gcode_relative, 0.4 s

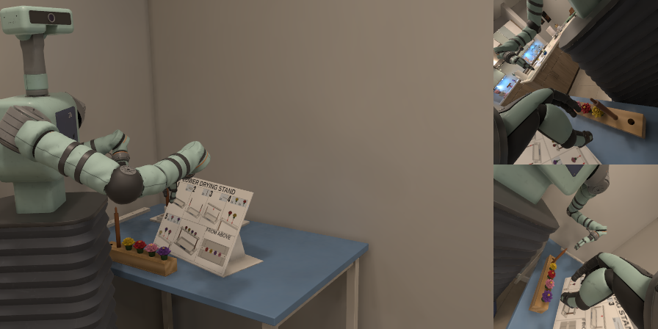R 350 26 305, -18 20 -96, -52 81 26, 15, tips 13 20 104, 13 59 105, 6 36 62. L 138 353 237, 0 0 -100, -35 94 0, 36, tips 13 -15 104, 20 -64 105, 6 -64 105. Base. Camera 551 -1570 746, 3 98 -21, 100 -3 -2

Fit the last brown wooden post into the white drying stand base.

T2 G91 G1 X-12.1 Y-49.9 Z-6.0 A0.2 B-0.1 C-12.5 S36.1
